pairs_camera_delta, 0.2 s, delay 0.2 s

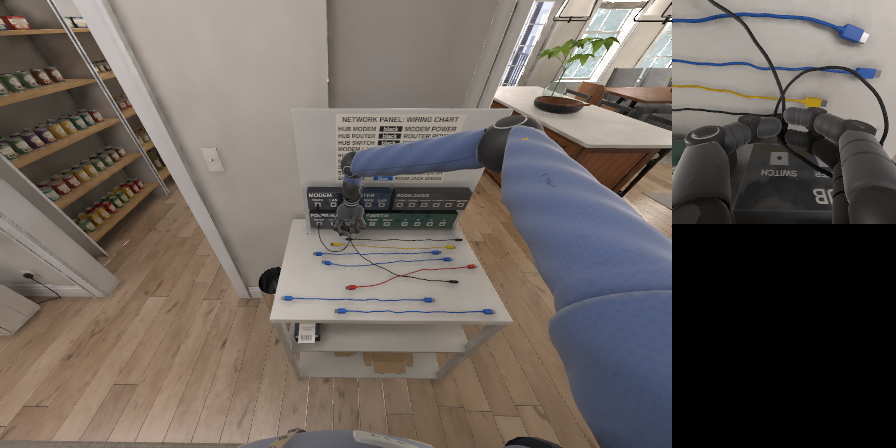R 57 39 1034, -2 69 72, -100 -1 -2, 3, tips 0 -15 160, 15 9 161, -15 12 161. Base. Head 0 42. Camera 811, 0 -74 -67

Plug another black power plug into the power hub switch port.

position x=+1 y=-9 z=+8 rotation rx=+0.5 ry=+0.3 rz=+0.4 grip=-3 thumb thumb_x=+0 thumb_y=+18 thumb_z=-13 index index_x=+0 index_y=-13 index_z=-9 middle middle_x=+0 middle_y=-16 middle_z=-9 | head pan=+0.1 tilt=-0.1
